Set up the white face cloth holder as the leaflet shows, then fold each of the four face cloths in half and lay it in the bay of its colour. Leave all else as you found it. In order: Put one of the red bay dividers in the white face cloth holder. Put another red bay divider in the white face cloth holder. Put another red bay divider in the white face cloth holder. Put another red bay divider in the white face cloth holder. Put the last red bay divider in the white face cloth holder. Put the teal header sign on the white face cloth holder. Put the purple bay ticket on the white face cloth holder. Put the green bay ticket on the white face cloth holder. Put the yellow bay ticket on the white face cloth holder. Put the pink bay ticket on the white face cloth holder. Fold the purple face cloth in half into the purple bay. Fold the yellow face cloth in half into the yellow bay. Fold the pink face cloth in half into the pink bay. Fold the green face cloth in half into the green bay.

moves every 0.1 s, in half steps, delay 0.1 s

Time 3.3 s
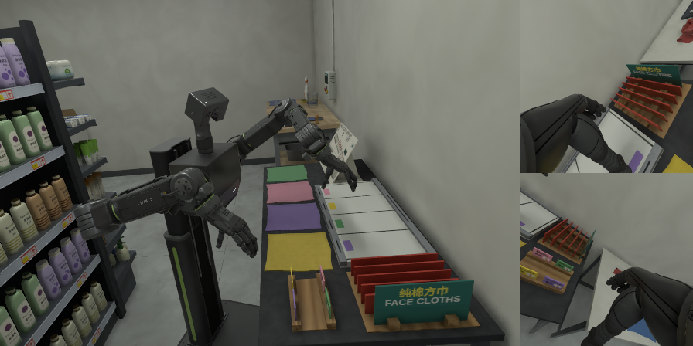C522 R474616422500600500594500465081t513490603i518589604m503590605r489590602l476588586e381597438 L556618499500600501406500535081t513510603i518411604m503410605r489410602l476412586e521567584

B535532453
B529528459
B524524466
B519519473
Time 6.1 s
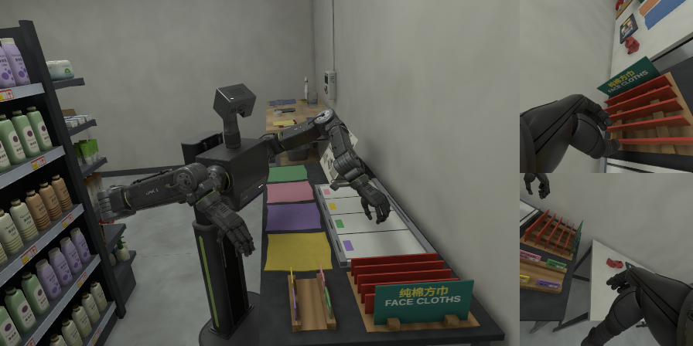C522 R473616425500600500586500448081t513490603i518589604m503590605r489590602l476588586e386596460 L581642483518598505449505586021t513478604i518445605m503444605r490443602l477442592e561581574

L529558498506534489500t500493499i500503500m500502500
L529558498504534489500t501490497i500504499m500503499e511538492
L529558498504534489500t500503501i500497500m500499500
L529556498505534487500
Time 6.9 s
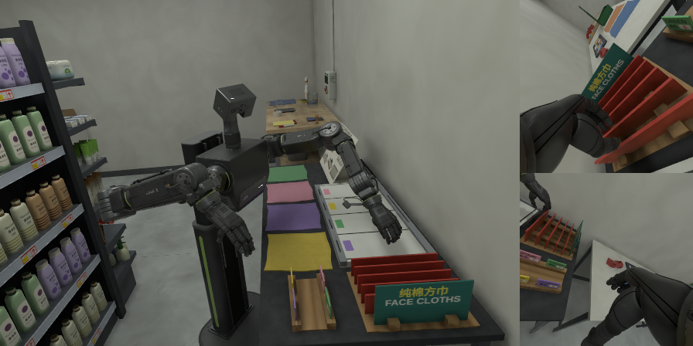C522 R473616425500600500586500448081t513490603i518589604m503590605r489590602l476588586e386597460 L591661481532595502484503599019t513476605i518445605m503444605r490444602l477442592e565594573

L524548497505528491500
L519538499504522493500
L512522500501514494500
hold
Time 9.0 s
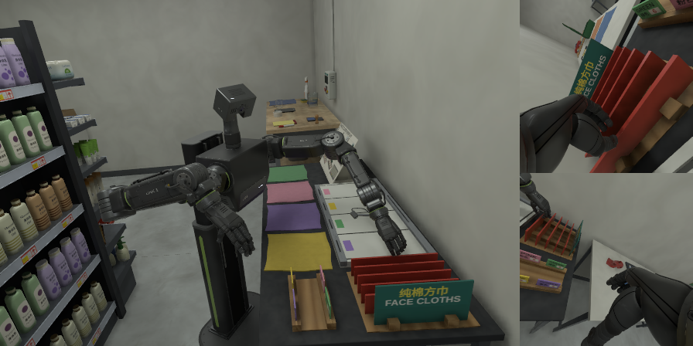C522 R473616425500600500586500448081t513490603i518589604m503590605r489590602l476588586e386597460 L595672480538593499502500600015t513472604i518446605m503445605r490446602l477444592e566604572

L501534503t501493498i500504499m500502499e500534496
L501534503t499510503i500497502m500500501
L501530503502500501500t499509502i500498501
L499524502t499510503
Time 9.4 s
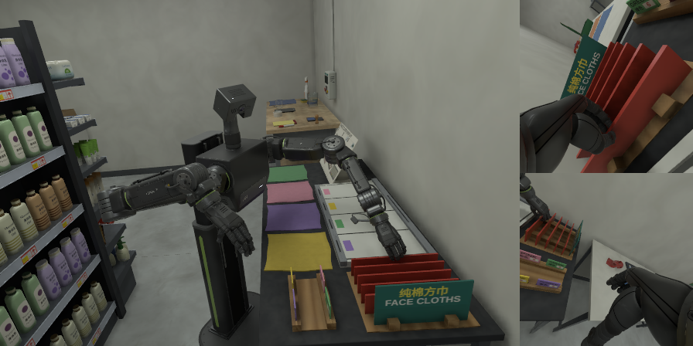C522 R473616425500600500586500448081t513490603i518589604m503590605r489590602l476588586e386597460 L596678480538593499502500600007t513467603i518449605m503447605r490446602l477444592e566609571

Lt500504501
L498506504t501500500
hold
hold
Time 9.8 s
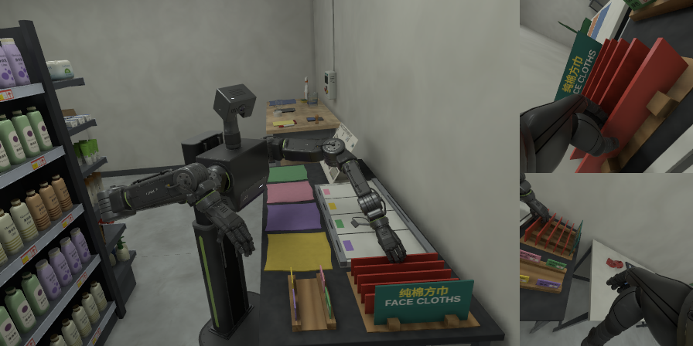C522 R473616425500600500586500448081t513490603i518589604m503590605r489590602l476588586e386597460 L596681480537593500502499600016t512476605i518447605m503447606r490446602l477444592e566611571

hold
hold
Lt500499500i500501500m500502500r500501500l500501500
Lt500495500i500505500m500506500r500505500l500505500
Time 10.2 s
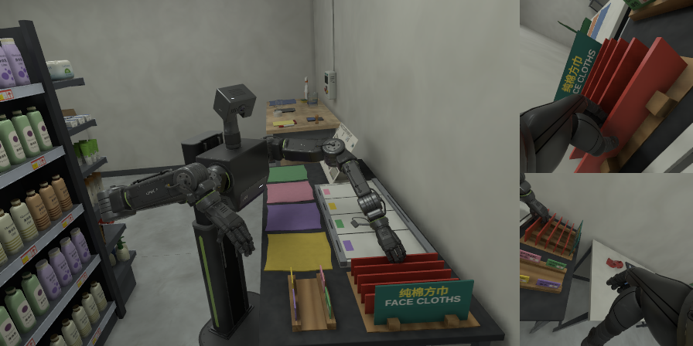C522 R473616425500600500586500448081t513490603i518589604m503590605r489590602l476588586e386597460 L596681480537593500502499600015t513474605i518447605m503447606r490446602l477444592e566611571

Lr500505500
Lt499495500i500506500m500506500r500505500l500505500
Lt499495500i500506500m500506500r500505500l500505500
Lt500495500i500506500m500504500r500505500l500505500
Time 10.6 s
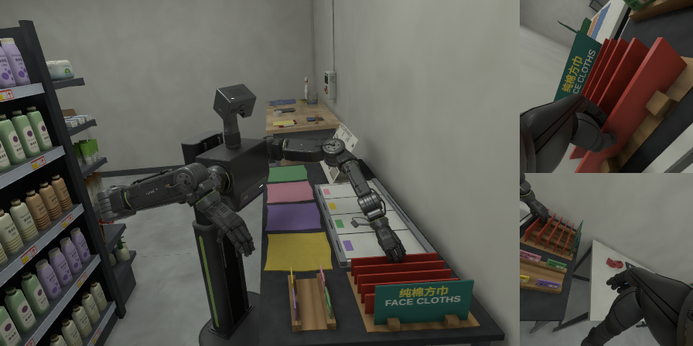C522 R473616425500600500586500448081t513490603i518589604m503590605r489590602l476588586e386597460 L596681480537593500502499600005t513470605i518452606m503453606r490452602l477450592e566611571

Lt501494498i500504498m500503498r500507500l500507500
Lt502485494i499507496m500505497r500504499
Lt503477489i499511494m501507496r501504498
Lt503476488i499512494m501507496r501505498
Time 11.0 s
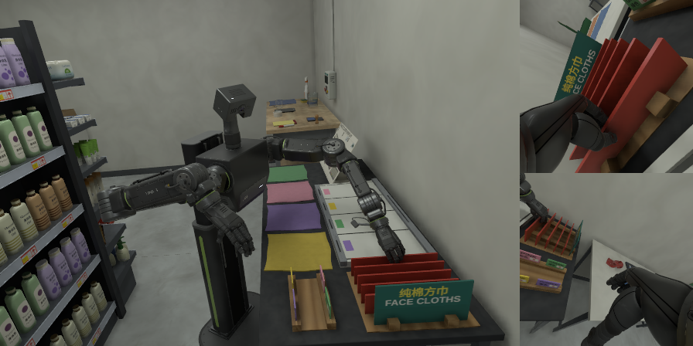C522 R473616425500600500586500448081t513490603i518589604m503590605r489590602l476588586e386597460 L596681480537593500502499600002t513469605i518454605m503454606r489455603l476457592e566611571

Lt503476489i499513495m501508496r501505498l501502500
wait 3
L500486504
L500476504
L500464504
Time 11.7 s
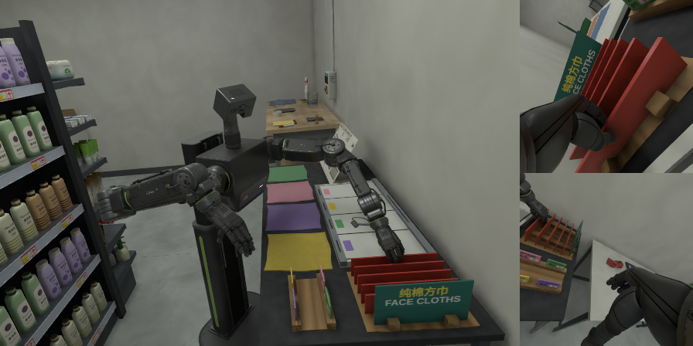C522 R473616425500600500586500448081t513490603i518589604m503590605r489590602l476588586e386597460 L596681480537593500502499600001t513468604i518455606m504454606r489455603l477459592e566611571

L498460504
L496458503
L496458503
L499458502
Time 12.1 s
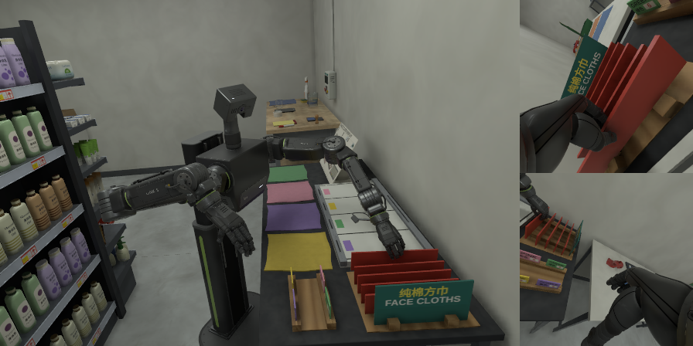C522 R473616425500600500586500448081t513490603i518589604m503590605r489590602l476588586e386597460 L596676480537593500502499600001t513468604i518455606m504454606r489455603l477459592e566608572

L499462502
L499472502
L498484504t501477489i498515493
hold
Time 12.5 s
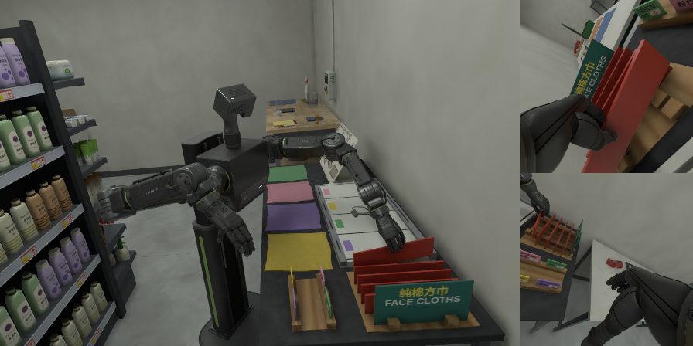C522 R473616425500600500586500448081t513490603i518589604m503590605r489590602l476588586e386597460 L596670480537593500502499600000t514467604i518454606m504455606r490457602l477459592e567605573

hold
hold
Lt500478490m500506497
Li503512496r500495500l499496500
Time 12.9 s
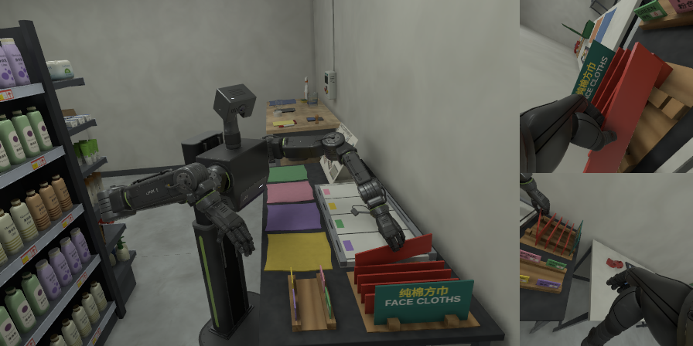C522 R473616425500600500586500448081t513490603i518589604m503590605r489590602l476588586e386597460 L596669480537593500502499600000t514467604i514454605m504456605r490458602l477459592e567605573

Lr501495500
Li502512495r501495500
Lt500480490i500515494m500508496r501494501l499495501
Lr499493501l499494501
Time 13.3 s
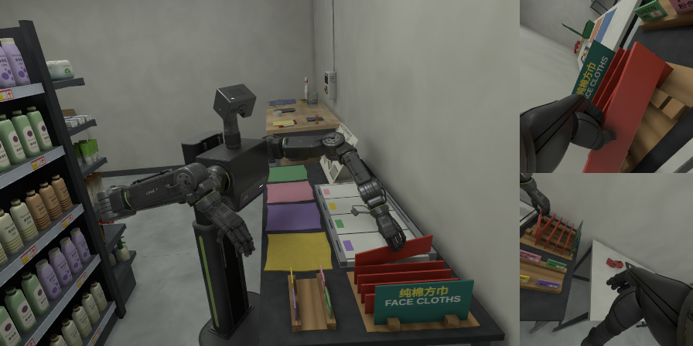C522 R473616425500600500586500448081t513490603i518589604m503590605r489590602l476588586e386597460 L596669480537593500502499600000t514466604i516452606m504454606r491454602l476456592e567605573

Lr499493501l499494501
Lt501480491r499493501l500494500
hold
hold
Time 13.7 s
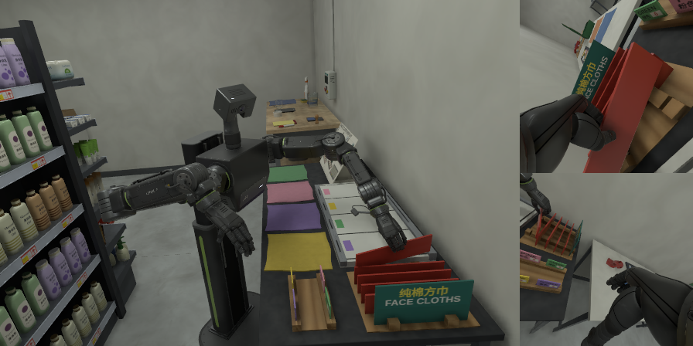C522 R473616425500600500586500448081t513490603i518589604m503590605r489590602l476588586e386597460 L596669480537593500502499600000t513465604i514452606m503454606r490446603l475449593e567605573

hold
L500496521e505492512
L499496543498500499500e511480534
L501496573
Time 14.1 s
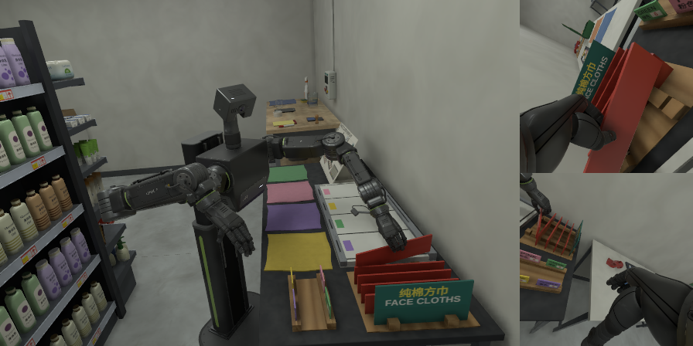C522 R473616425500600500586500448081t513490603i518589604m503590605r489590602l476588586e386597460 L596669481537593500502499600000t513466604i514452606m503455606r490443603l476446592e567605573

L502496597
L502496613
L501496619499498502500
L500496621
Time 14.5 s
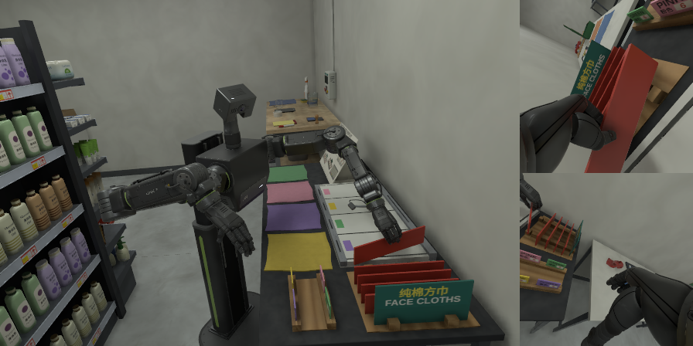C522 R473616425500600500586500448081t513490603i518589604m503590605r489590602l476588586e386597460 L596669493538593499502500600000t514466604i514452606m503455606r490443603l476446592e570601586

L500498621e504486612
L500500621
L500500621
L500500621
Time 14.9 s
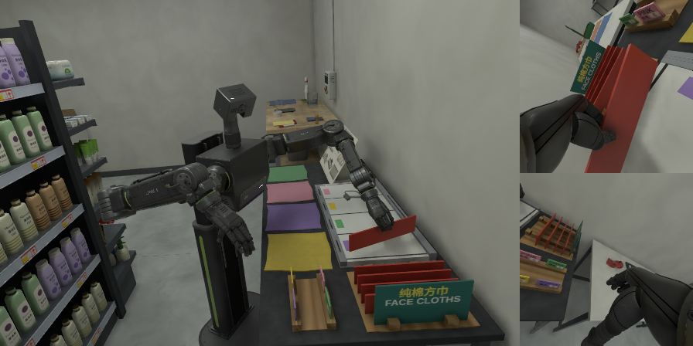C522 R473616425500600500586500448081t513490603i518589604m503590605r489590602l476588586e386597460 L596668512538593498502501600000t514466604i514452606m503455606r490443603l476446592e571599604

L501500619
L501500619e474516614
L501500619
L500502621
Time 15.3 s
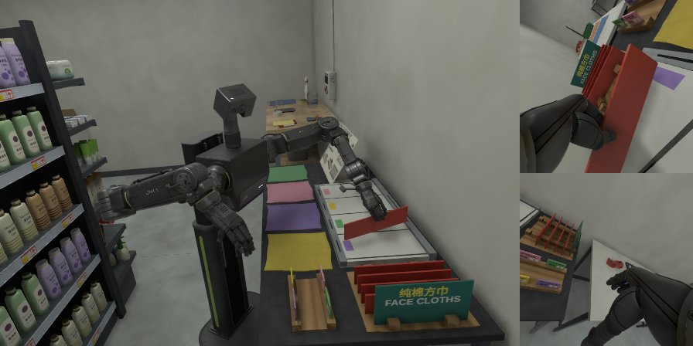C522 R473616425500600500586500448081t513490603i518589604m503590605r489590602l476588586e386597460 L597669531538593498501501600000t514466604i514452606m503455606r490443603l476446592e569599622

L501502622e452532613
L501502622
L502502620
L501502619
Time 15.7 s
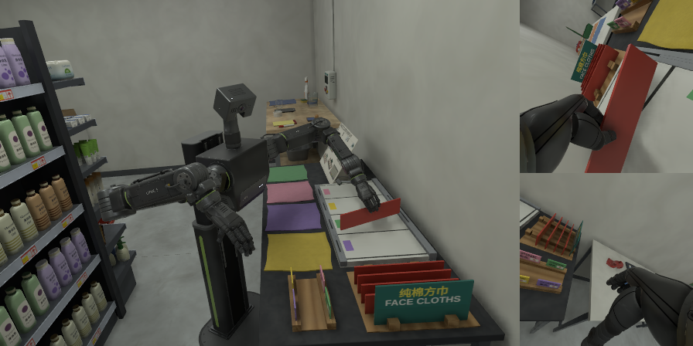C522 R473616425500600500586500448081t513490603i518589604m503590605r489590602l476588586e386596460 L597669550537593498501501600000t514466604i514452606m503455606r490443603l476446592e562604641

L501502619
L501502619
L501504619
L501504619
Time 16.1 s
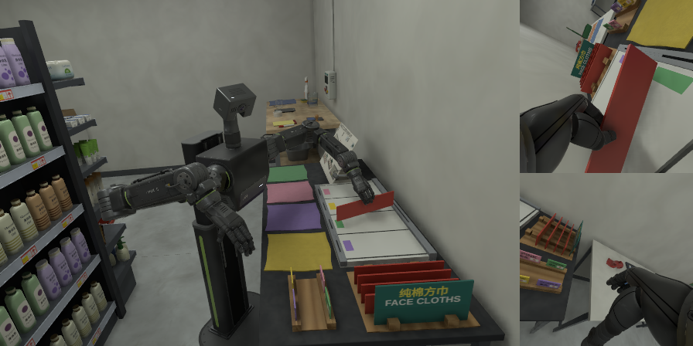C522 R473616425500600500586500448081t513490603i518589604m503590605r489590602l476588586e386596460 L597670569537593499502501600000t514466604i514452606m503455606r490443603l476446592e550609656

L501504619
L501504619e418536553
L502504617e422536546
L502504617e423536540
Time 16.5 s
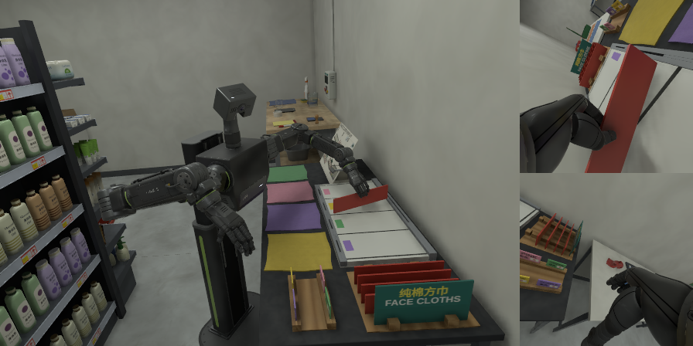C522 R473616425500600500586500448081t513490603i518589604m503590605r489590602l476588586e386596460 L598670588537593499502501600000t514466604i514452606m503455606r490443603l476446592e537614666

L500506616e427536533
L501506619e433532527
L501508615
L501506598
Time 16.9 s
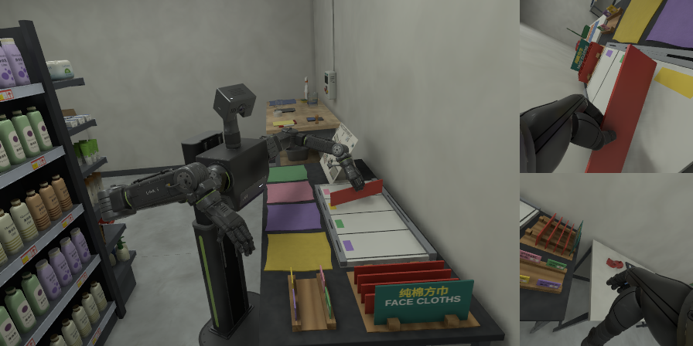C522 R473616425500600500586500448081t513490603i518589604m503590605r489590602l476588586e386597460 L598671606537593499502501600000t514466604i514452606m503455606r490443603l476446592e525619672

L500504578
L500502550
hold
hold
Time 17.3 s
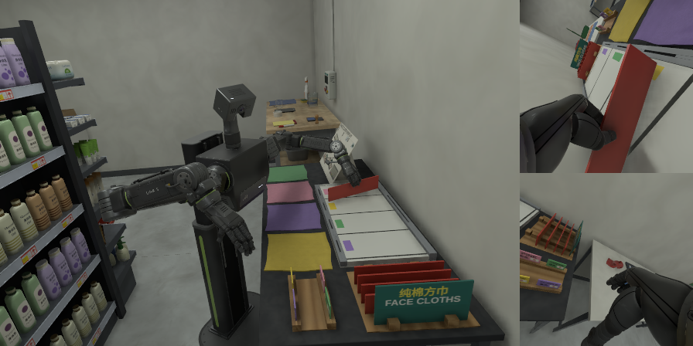C522 R473616425500600500586500448081t513490603i518589604m503590605r489590602l476588586e386597460 L598672620537593498502501600000t514466604i514452606m503455606r490443603l476446592e519622674

hold
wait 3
L498498499
L499498497
hold
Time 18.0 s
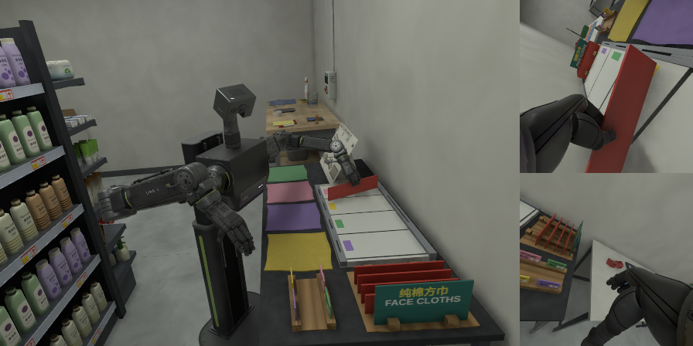C522 R473616425500600500586500448081t513490603i518589604m503590605r489590602l476588586e386597460 L598673621537593499502501600000t514466604i514452606m503455606r490443603l476446592e518622675

hold
hold
Lm500495500r500498500l501493500
hold
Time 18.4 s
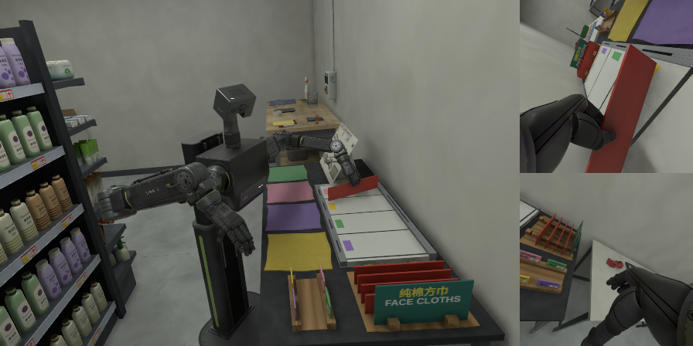C522 R473616425500600500586500448081t513490603i518589604m503590605r489590602l476588586e386597460 L598672621537593499502501600000t514466604i514452606m503455606r490443603l476446592e518622674

Lm500495500l501493500
Li502516494m500495500l500494499
Lt504482492i502512496m500496499l500495499
Li502512496m500498499
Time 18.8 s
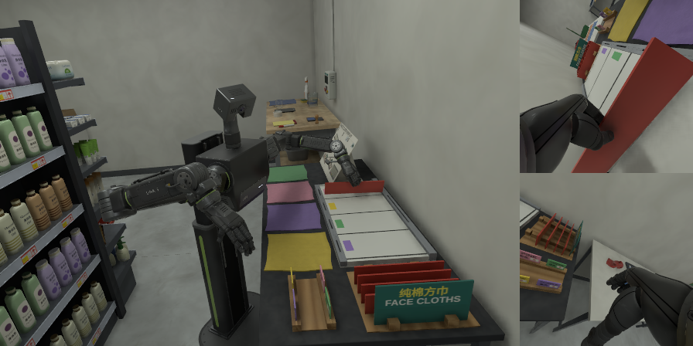C522 R473616425500600500586500448081t513490603i518589604m503590605r489590602l476588586e386597460 L598672621537593499502501600002t510464603i513451606m502447606r490441603l477437592e518622674

Lm500502500
hold
hold
Lm500503500
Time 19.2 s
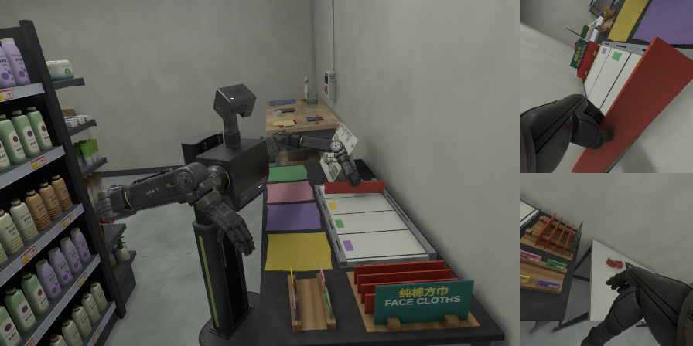C522 R473616425500600500586500448081t513490603i518589604m503590605r489590602l476588586e386597460 L598672621537593499502501600002t511463603i515450607m502447606r490441603l477435591e518622674

Lm500506499
Lm500506499
Lm500507499
Lm500507498
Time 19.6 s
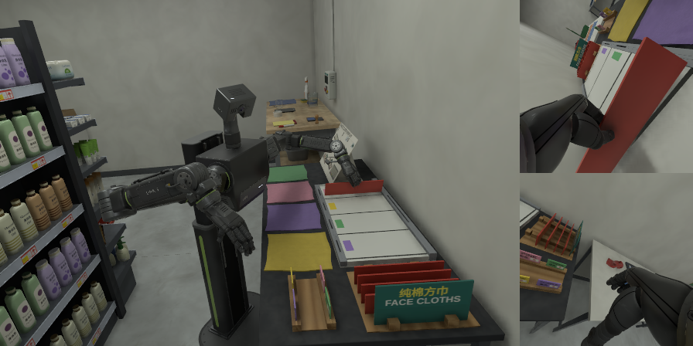C522 R473616425500600500586500448081t513490603i518589604m503590605r489590602l476588586e386597460 L598672621537593499502501600001t512463603i514450607m502449607r490441603l477435591e518622674

L497500501498500499500
L496500503495500497500t502482492m501504498
L496502503490500497500
L497504505486500497500
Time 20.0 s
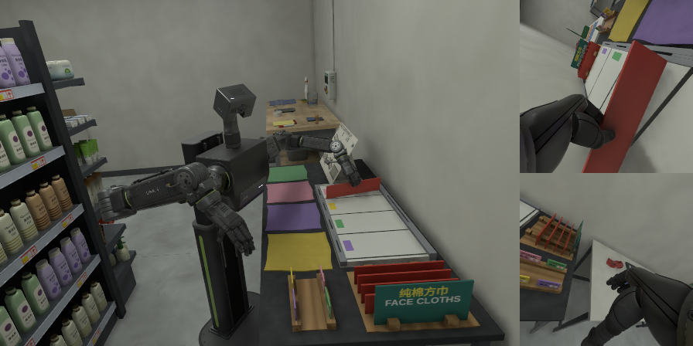C522 R473616425500600500586500448081t513490603i518589604m503590605r489590602l476588586e386597460 L598673621538593498502502600000t513464604i514450607m502451606r490441603l477435591e518622675

L496504507481498497500
L496506507480498496500
L496506507478498495500
L496506507478500495500
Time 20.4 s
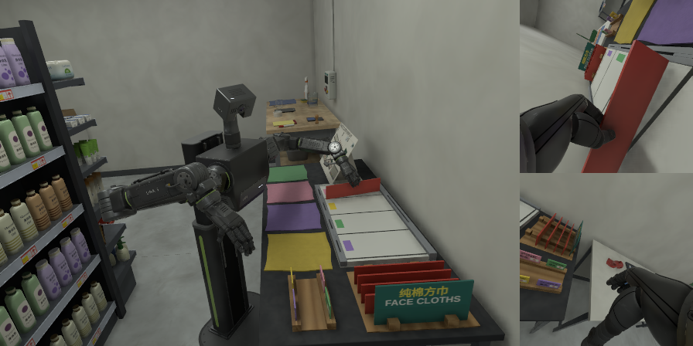C522 R473616425500600500586500448081t513490603i518589604m503590605r489590602l476588586e386597460 L598674622540591489501512599000t513464604i514450607m502451606r490441603l477435591e516625675

L494506506480500496500
L495506504484500496500
hold
L498502504494500499500
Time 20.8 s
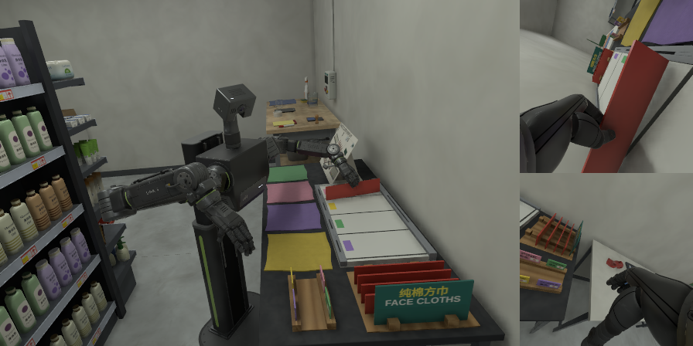C522 R473616425500600500586500448081t513490603i518589604m503590605r489590602l476588586e386597460 L597675622542588479501522597000t513464604i514450607m502451606r490441603l477435591e513629675

hold
hold
hold
L498498499
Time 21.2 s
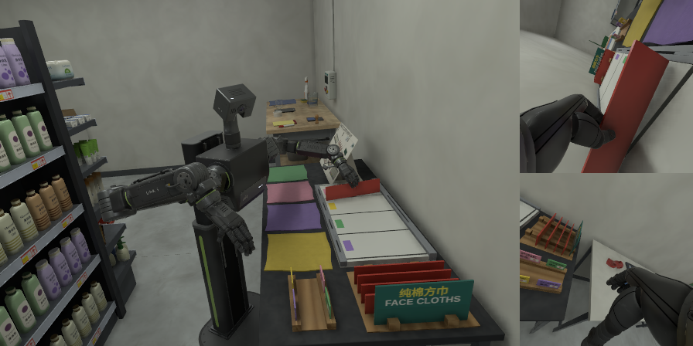C522 R473616425500600500586500448081t513490603i518589604m503590605r489590602l476588586e386597460 L597675623542588478501524597000t513464604i514450607m502451606r490441603l477435591e512630675

hold
L498496499503502499500
L500496500504506500500
L500494500507510499500
L500492500509514500500
L500490500510518499500
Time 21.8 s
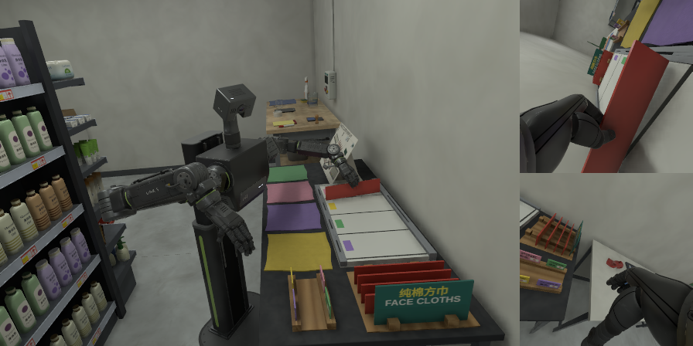C522 R473616425500600500586500448081t513490603i518589604m503590605r489590602l476588586e386597460 L597675622541588478504522597000t513464604i514450607m502451606r490441603l477435591e513629675

L500490500512520500500
L500490500512520500500
L500490500512518500500
L500492500510516499500
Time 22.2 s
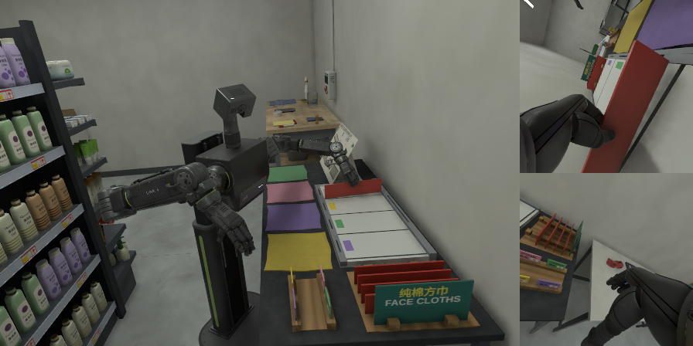C522 R473616425500600500586500448081t513490603i518589604m503590605r489590602l476588586e386597460 L598673622539590479514516598000t513464604i514450607m502451606r490441603l477435591e516627674

L500494500509512500500
L500494500505508498500
L500496500503504499500
hold
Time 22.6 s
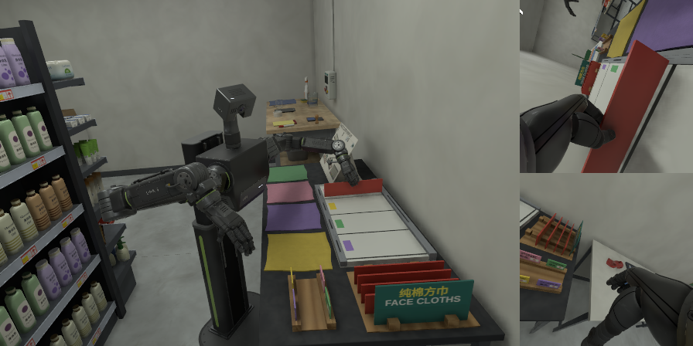C522 R473616425500600500586500448081t513490603i518589604m503590605r489590602l476588586e386597460 L598673622538590481521511597000t513464604i514450607m502451606r490441603l477435591e519625674

hold
L497500501
L497504501
L497508501500502500500
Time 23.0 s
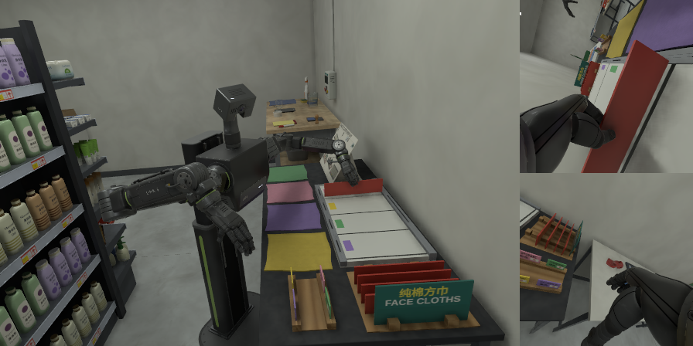C522 R473616425500600500586500448081t513490603i518589604m503590605r489590602l476588586e386597460 L598673622538590481522511597000t513464604i514450607m502451606r490441603l477435591e519625674

L497512501
L500514500
L500516500
L500516500
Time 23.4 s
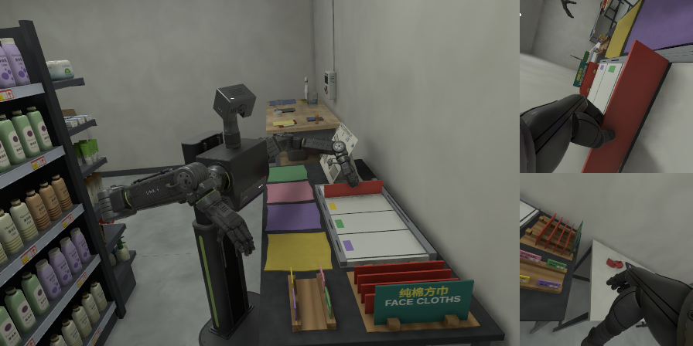C522 R473616425500600500586500448081t513490603i518589604m503590605r489590602l476588586e386597460 L598675622538590481523511597000t513464604i514450607m502451606r490441603l477435591e520625674

L498514499
L497512501
L497508501
hold
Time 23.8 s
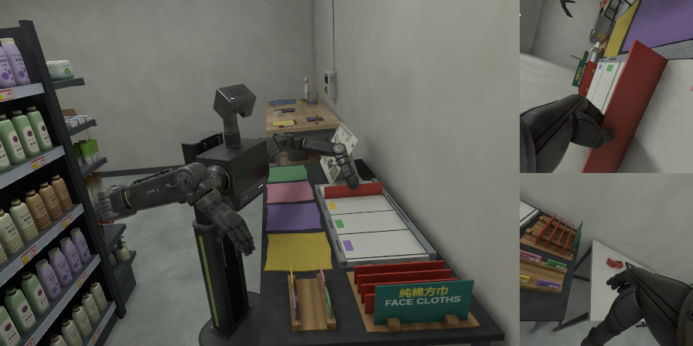C522 R473616425500600500586500448081t513490603i518589604m503590605r489590602l476588586e386597460 L598677622538590481523511597000t513464604i514450607m502451606r490441603l477435591e520625673

hold
L498500499
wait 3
L499502502
L499506502
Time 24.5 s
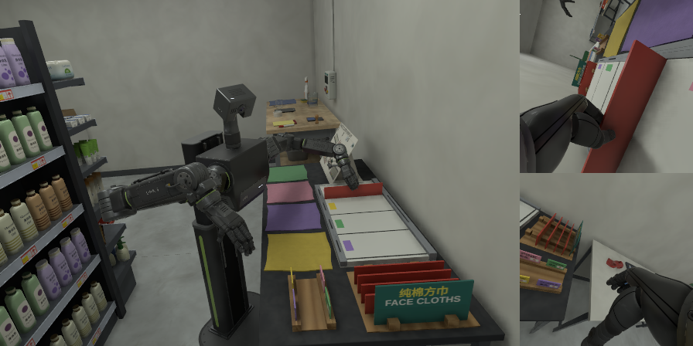C522 R473616425500600500586500448081t513490603i518589604m503590605r489590602l476588586e386597460 L598678622538590481523511597000t513464604i514450607m502451606r490441603l477435591e520625673

L499510502
L497510501
L498510499
L498510499
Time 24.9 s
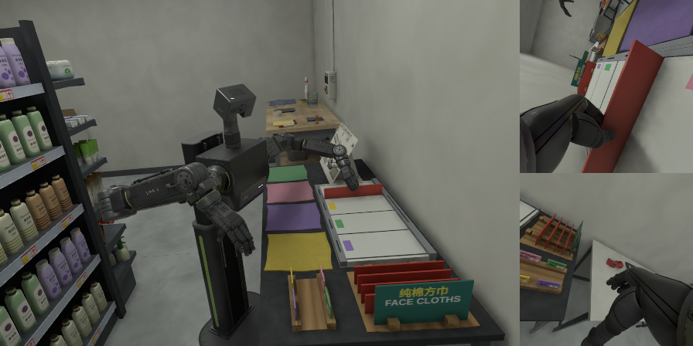C522 R473616425500600500586500448081t513490603i518589604m503590605r489590602l476588586e386597460 L598680622538590481523511597000t513464604i514450607m502451606r490441603l477435591e521625673

L500510500
L499510502
hold
L497504501
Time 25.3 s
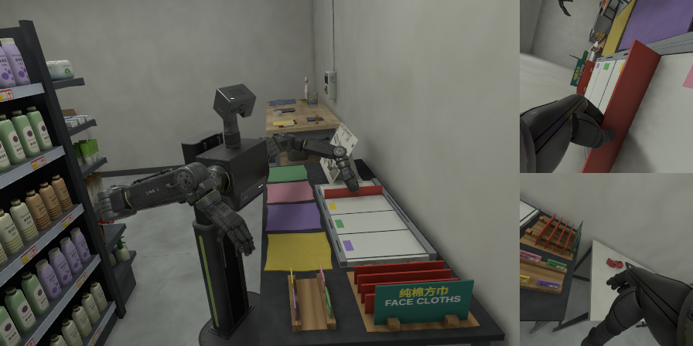C522 R473616425500600500586500448081t513490603i518589604m503590605r489590602l476588586e386597460 L598681622538590481523511597000t513463604i514450607m502451606r490441603l477435591e521625673

hold
L499504502502500501500
hold
hold
